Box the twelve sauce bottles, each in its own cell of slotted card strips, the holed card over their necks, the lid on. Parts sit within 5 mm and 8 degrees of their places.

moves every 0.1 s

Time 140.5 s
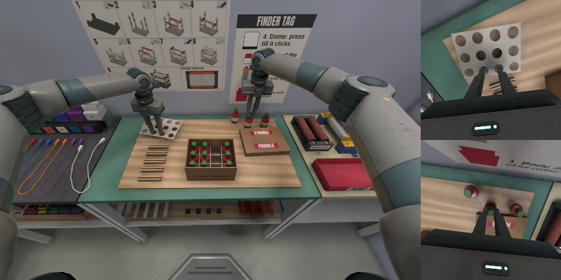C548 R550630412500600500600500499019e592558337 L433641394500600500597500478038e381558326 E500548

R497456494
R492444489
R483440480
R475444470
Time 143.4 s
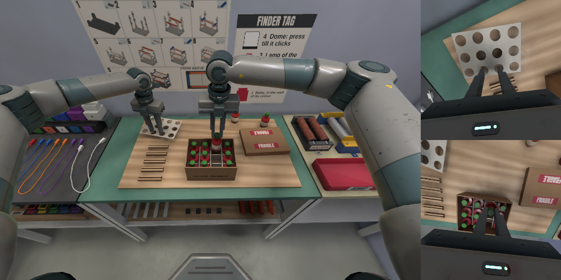C548 R506618362500600500600500500019e588550339 L433641394500600500597500478038e382558327 E500548

R501539498
R501532498
R501523499
R501517499
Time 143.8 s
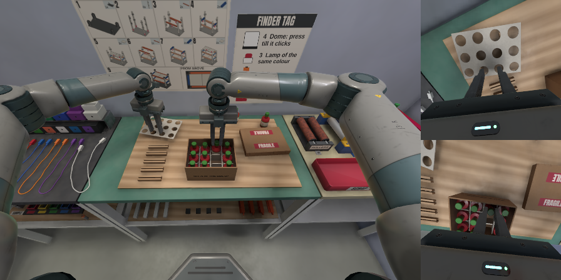C548 R506628362500600500600500500019e588557339 L433641394500600500597500478038e382558327 E500548

R500509499
hold
hold
hold
hold
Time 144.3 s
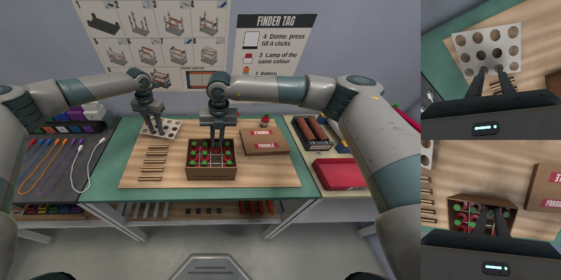C548 R506630362500600500600500500019e588558339 L433641394500600500597500478038e382558327 E500548

R501499499500500500518
hold
hold
hold
R501493499
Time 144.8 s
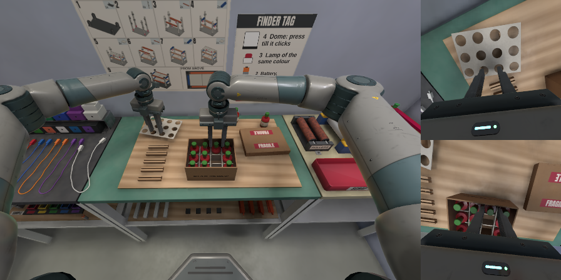C548 R506630362500600500600500500037e588558339 L433641394500600500597500478038e382558327 E500548

R501482499
R509475506
R523476518
R538482530
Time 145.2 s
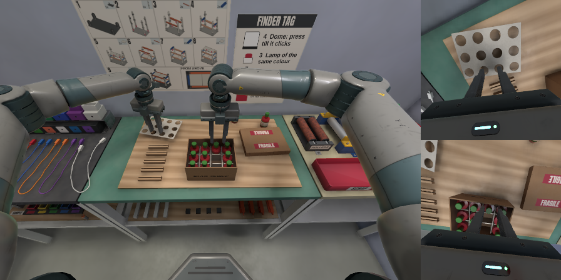C548 R508624364500600500600500500037e590555339 L433641394500600500597500478038e382558327 E500548

R548489538
R553494541
R554496543
R555498544e521495492
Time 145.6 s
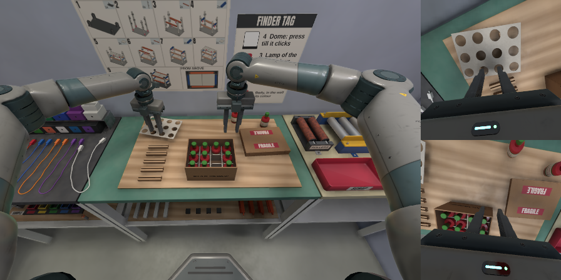C548 R523622377500600500600500500037e598554336 L433641394500600500597500478038e381558327 E500548

R554498544e516498493
R555499544e514497494
R554499544e509499496
R555499544e505500497
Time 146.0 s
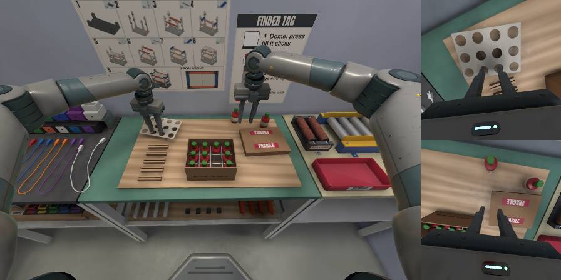C548 R540621391499600499600501500037e604552333 L433641394500600501597500478038e381558327 E500548

R554499544
R554499543
R553500542
R550500539
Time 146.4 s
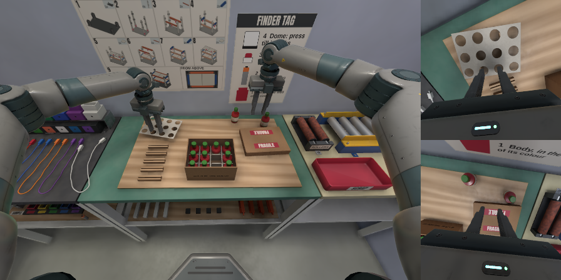C548 R557621405499600499600501500037e604552333 L433641394500600501597500478038e381558327 E500548

R544501534
R534501527
R524502519
R515501511
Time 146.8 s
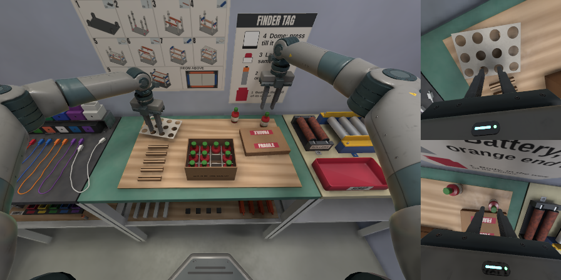C548 R569622415499600499600501500037e600553335 L433641394500600501597500478038e381558327 E500548

R507501505
hold
hold
hold
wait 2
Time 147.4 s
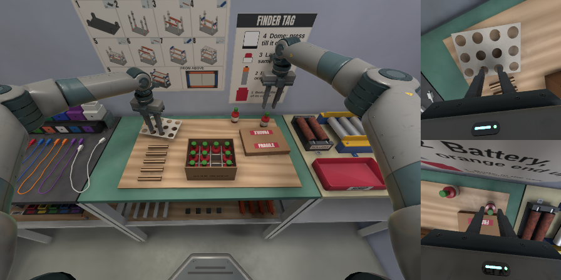C548 R571622417500600500600500500037e599553335 L433641394500600500597500478038e381558327 E500548

hold
hold
R499498498
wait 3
R501503496
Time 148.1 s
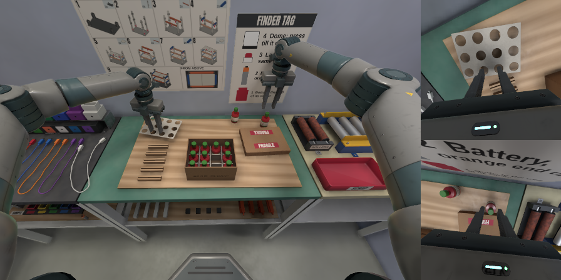C548 R571622416500600500600500500037e599553335 L433641394500600500597500478038e381558327 E500548

R501508493
R501515489
R501520488
R501520490
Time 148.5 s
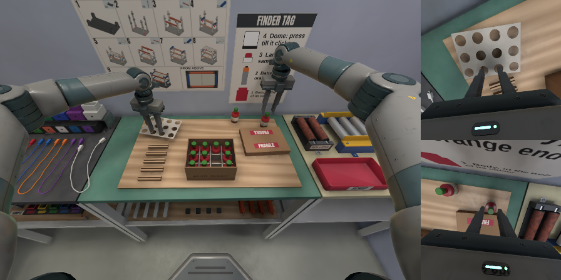C548 R571627414500600500600500500037e602555334 L433641394500600500597500478038e381558327 E500548

R501517494
hold
hold
hold
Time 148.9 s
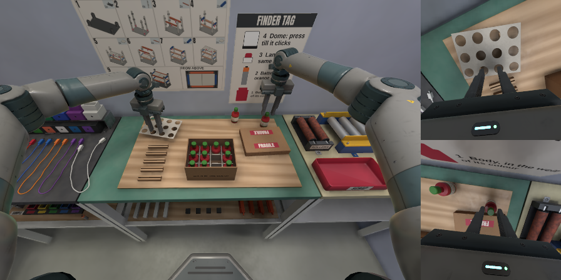C548 R571630413500600500600500500037e603557333 L433641394500600500597500478038e381558327 E500548

hold
hold
R500499498500500500477
hold
hold
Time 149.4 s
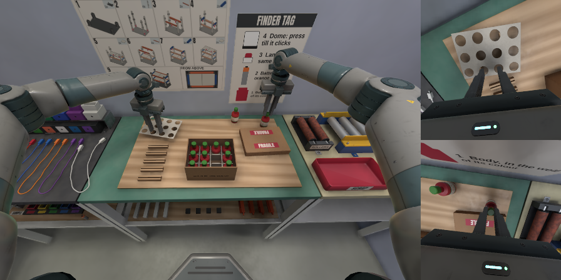C548 R571630413500600500600500500019e603557333 L433641394500600500597500478038e381558327 E500548

hold
R500493499
R500481499500500500494
R497465497
R494449493
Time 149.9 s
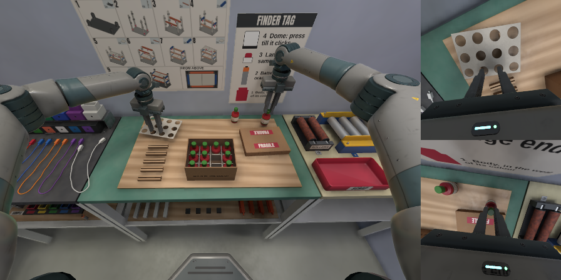C548 R571624413500600500600500500019e603555333 L433641394500600500597500478038e381558326 E500548

R486441485
R477440476
R467450466
R459464458
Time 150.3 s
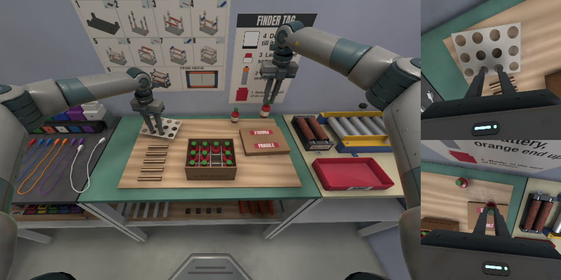C548 R563607406500600501600500500019e606546332 L433641394500600500597500478038e381558327 E500548

R453478452
R449489449
R447494447
R447497446
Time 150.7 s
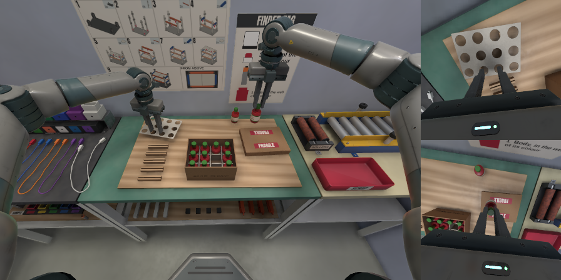C548 R547603391500600501600500500019e608543331 L433641394500600500597500478038e381558327 E500548

R446499446
R446499446e486498507
R446500446e481496509
R446500446
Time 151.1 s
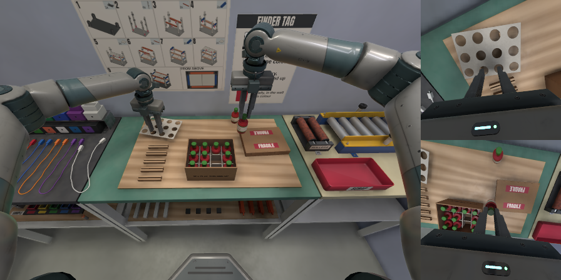C548 R530604374500600501600500500019e605543332 L433641394500600500597500478038e381558327 E500548

R447500446
R447500447
R451500450
R456500455
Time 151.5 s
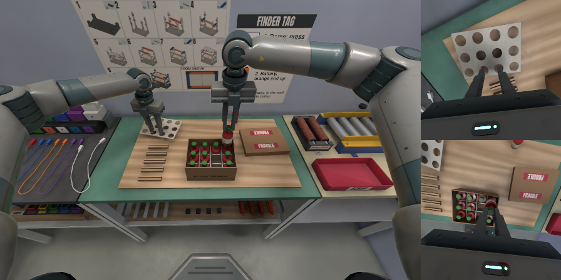C548 R514604358500600501600500500019e597542336 L433641394500600500597500478038e382558327 E500548

R466501464
R476502474
R485502484
R493501491
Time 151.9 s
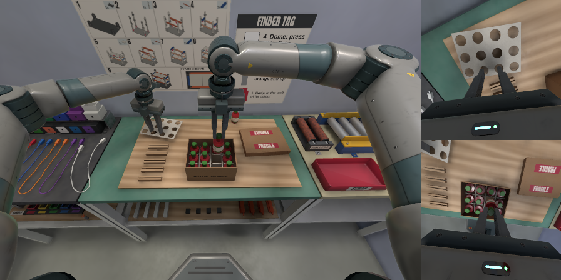C548 R506605351500600500600500500019e590542338 L433641394500600500597500478038e382558327 E500548

hold
hold
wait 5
R502499499
hold
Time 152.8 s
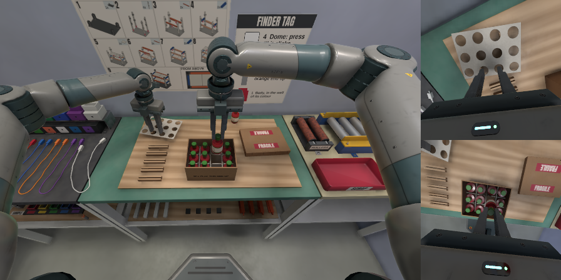C548 R506605350500600500600500500019e590542338 L433641394500600500597500478038e382558327 E500548

hold
hold
hold
R500505499
R500513499
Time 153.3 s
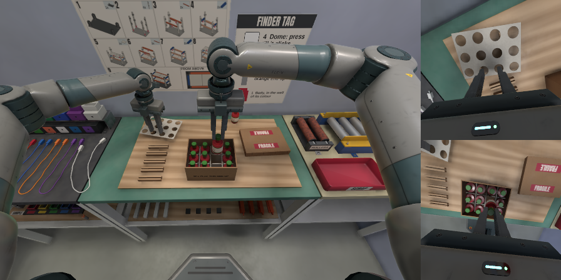C548 R506606350500600500600500500019e590542338 L433641394500600500597500478038e382558327 E500548

R500525499
R501535499
R501542499
R501545499
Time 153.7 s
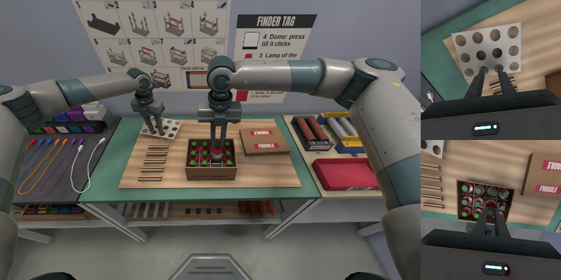C548 R506617350500600500600500500019e590548339 L433641394500600500597500478038e382558327 E500548

R501542499
R500536499
R501527499
R500518499
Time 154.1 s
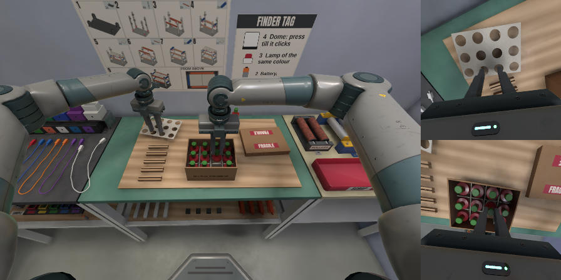C548 R506628350500600500600500500019e590556338 L433641394500600500597500478038e382558327 E500548

R501510499
hold
hold
hold
hold
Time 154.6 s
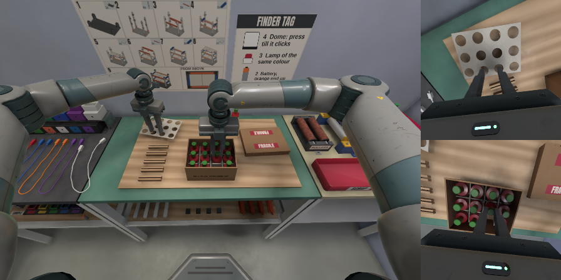C548 R506630350500600500600500500019e590558338 L433641394500600501597500478038e382558327 E500548

R501500499500500500519
Re500499500
hold
hold
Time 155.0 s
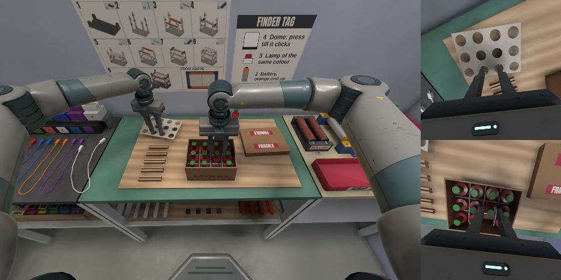C548 R506631350500600500600500500038e590558338 L433642394500600500597500478038e382558327 E500548

R500493499
R500482499
R504475510
R511475529
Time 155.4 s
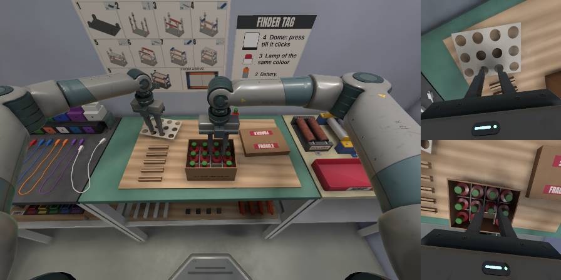C548 R506627351500600500600500500038e590556338 L433642394500600500597500478038e382558327 E500548

R518481548
R523488561
R525493567
R526497569
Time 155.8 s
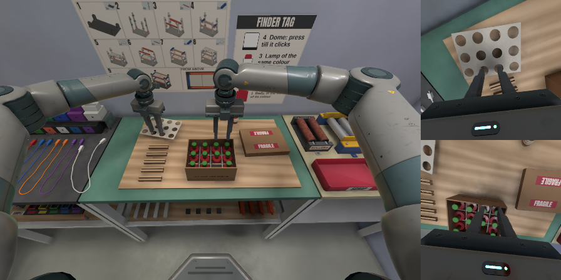C548 R512623368500600499600500500038e592553338 L433642394500600501597500478038e382558327 E500548

R527498569
R527499570
R527499570
R526499570
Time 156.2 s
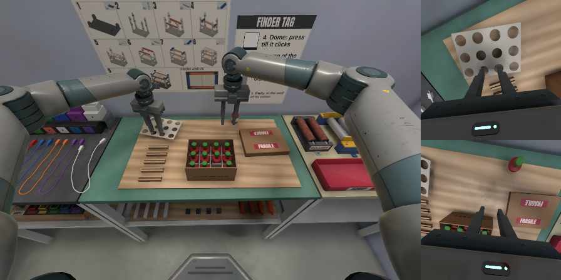C548 R520622390500600499600500500038e588553339 L433642394500600501597500478038e382558327 E500548

R526499568
R524499565
R522500560
R519500551
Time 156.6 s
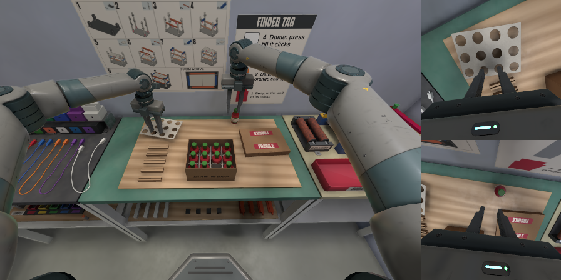C548 R528622412499600498600501500038e576553342 L433642394500600501597500478038e382558327 E500548

R516500543
R513501534
R510501525
R507502514
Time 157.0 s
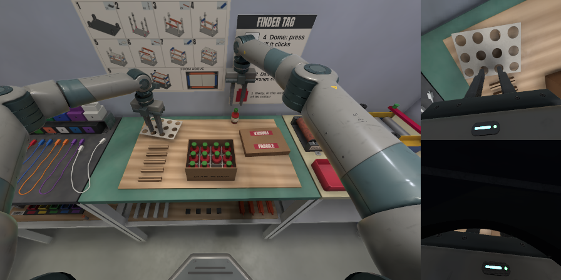C548 R532623425499600499600501500038e558553343 L433642394500600501597500478038e382558327 E500548

R504501505
hold
hold
R502499496
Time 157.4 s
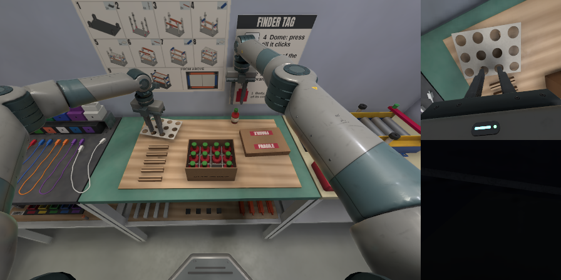C548 R533623427500600500600500500038e549553343 L433642394500600501597500478038e382558327 E500548

hold
hold
hold
hold
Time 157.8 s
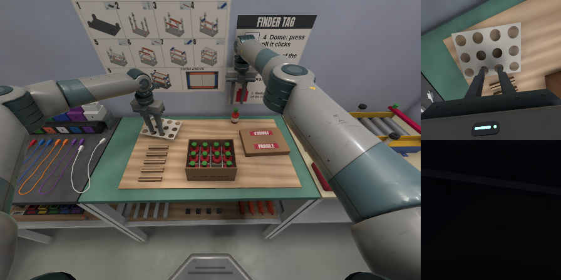C548 R533623427500600500600500500038e548553342 L433642394500600500597500478038e382558327 E500548

hold
R502503492
R502507488
R503515485
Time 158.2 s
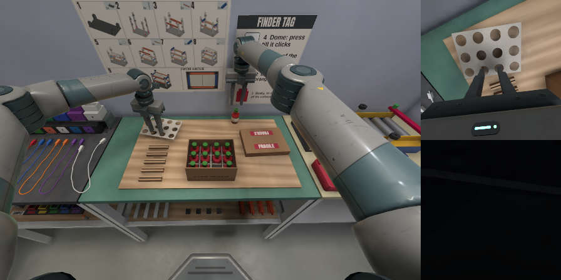C548 R533625426500600500600500500038e553554343 L433642394500600500597500478038e382558327 E500548

R503520483
R501521486
R500517491
hold
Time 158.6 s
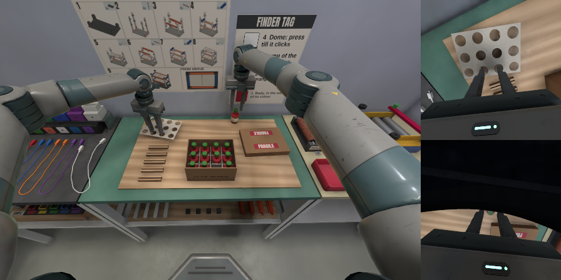C548 R533631423500600500600500500038e564558343 L433642394500600500597500478038e382558327 E500548

hold
R501501497
hold
hold
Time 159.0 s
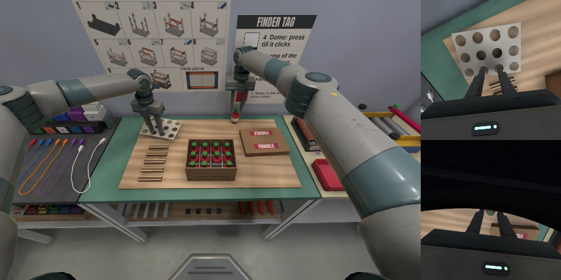C548 R533632423500600500600500500038e564558343 L433642394500600500597500478038e382558327 E500548

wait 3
R501499496
hold
R501498496
hold
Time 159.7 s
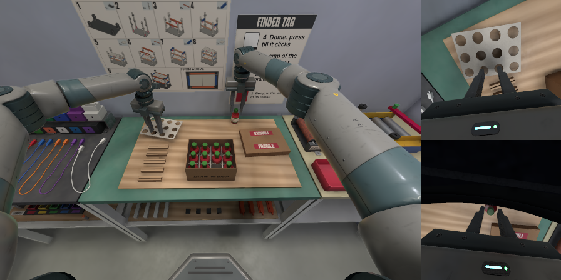C548 R533632422500600500600500500038e565558343 L433642394500600500597500478038e382558327 E500548

hold
hold
hold
R501499497500500500477
hold
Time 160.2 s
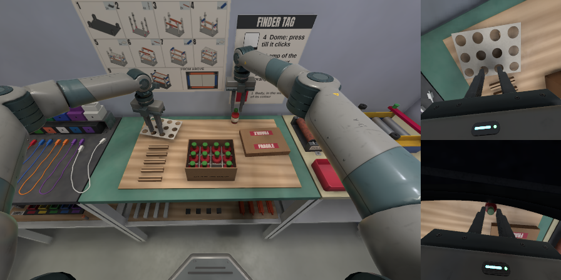C548 R533632422500600500600500500020e565558343 L433642394500600500597500478038e382558327 E500548

hold
hold
R501493498
R501481498500501500493
R500465495500501500504
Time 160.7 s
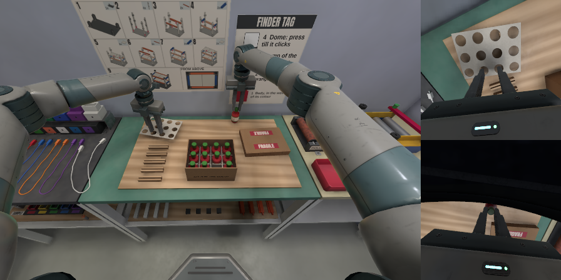C548 R533629422500600500600500500019e565557343 L433642394500600500597500478038e382558326 E500548

R498449490
R495441480
R492441468
R487450455
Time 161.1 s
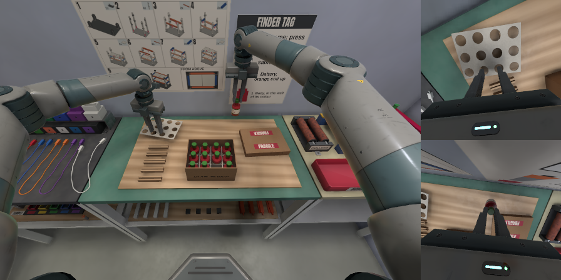C548 R531612416501600500600499499019e572548342 L433642394500600500597500478038e382558327 E500548

R484463444
R481476436
R480487431
R479494429e530497491
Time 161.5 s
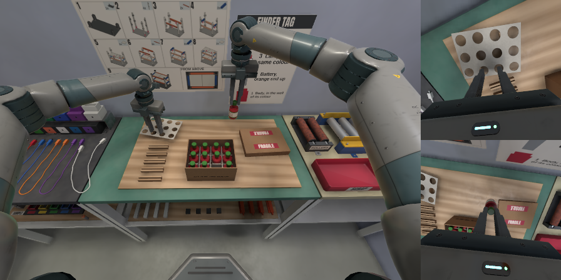C548 R525604397501600501600499499019e586543339 L433642394500600500597500478038e382558327 E500548

R479498428e523498493
R478499428499500501500
R478500428
R478500428
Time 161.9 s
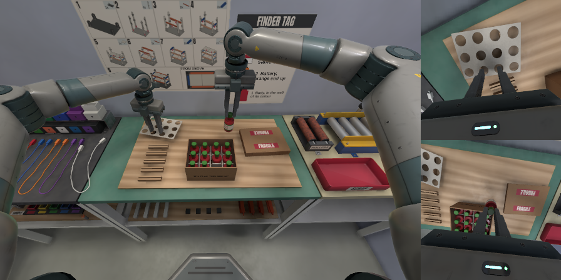C548 R518604376500600501600500499019e593542337 L433641394500600500597500478038e382558327 E500548

R478500428
R478500429
R478500429
R480500433e490498503
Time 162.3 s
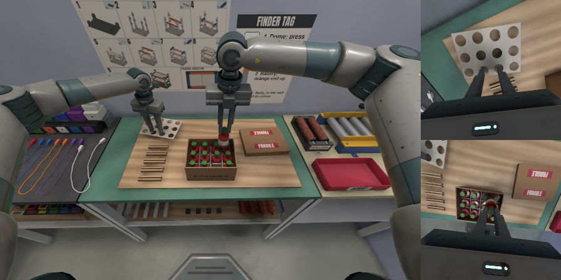C548 R511604354500600501600500499019e594541337 L433641394500600500597500478038e382558327 E500548

R482501441e490496503
R486501453
R490502466
R494502478
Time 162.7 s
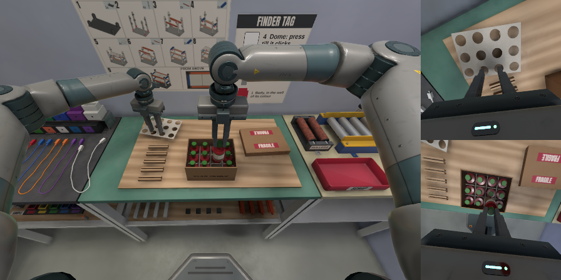C548 R507604340500600501600500499019e592540337 L433641394500600500597500478038e382558327 E500548

hold
hold
hold
R500499498
hold
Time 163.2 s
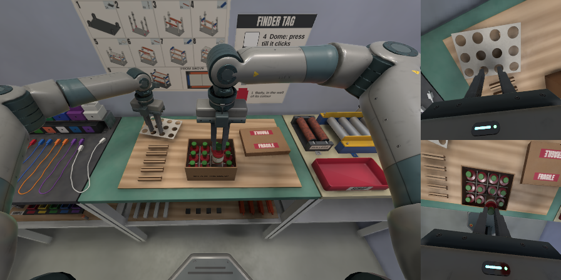C548 R506605338500600500600500499019e591540338 L433641394500600500597500478038e382558327 E500548

hold
hold
hold
R500499500
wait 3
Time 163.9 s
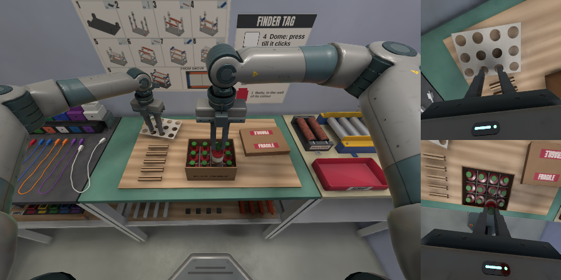C548 R506605338500600500600500499019e591540338 L433641394500600500597500478038e382558327 E500548

R501505499
R501513498
R501525498
R501535498
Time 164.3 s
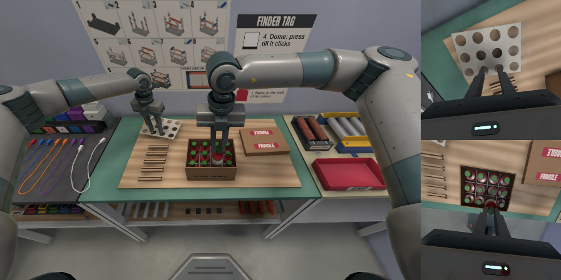C548 R506610338500600500600500499019e591542338 L433641394500600501597500478038e382558327 E500548

R501542499
R501545499
R501542499
R501536498
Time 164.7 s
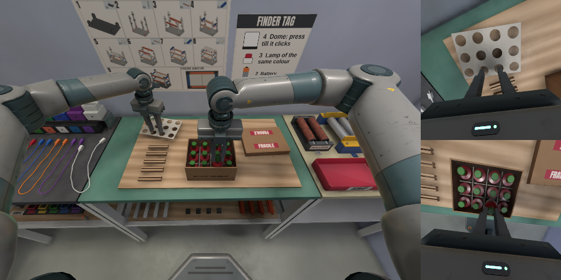C548 R506624338500600500600500499019e591552338 L433641394500600500597500478038e382558327 E500548

R500527499
R501519499
hold
hold
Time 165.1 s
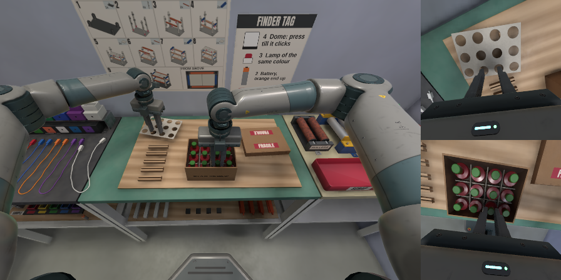C548 R506630338500600500600500499019e591557338 L433641394500600500597500478038e382558327 E500548

R500501499
hold
hold
R501499499500500500518 L501499499500500500495
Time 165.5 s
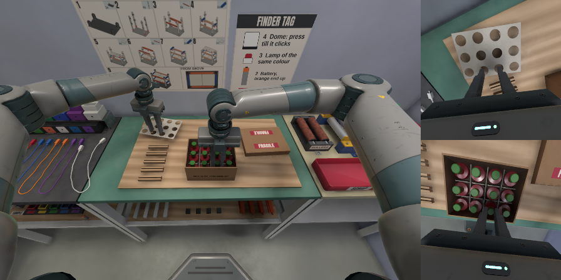C548 R506630338500600500600500499019e590557338 L433641394500600501597500478038e382558327 E500548

hold
hold
hold
R500498499
R500490499
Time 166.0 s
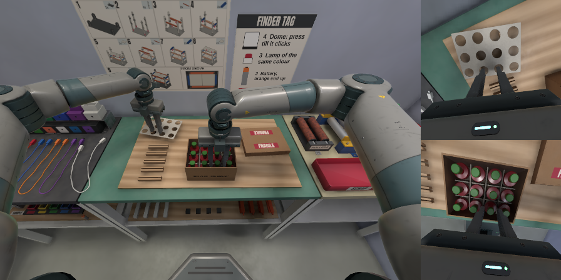C548 R506630338500600500600500499037e590557338 L433641394500600500597500478033e382558327 E500548

R504482500
R518479508500499500500 L500502499
R536482517 L501506499
R551488526500499500500e548490482 L501509499
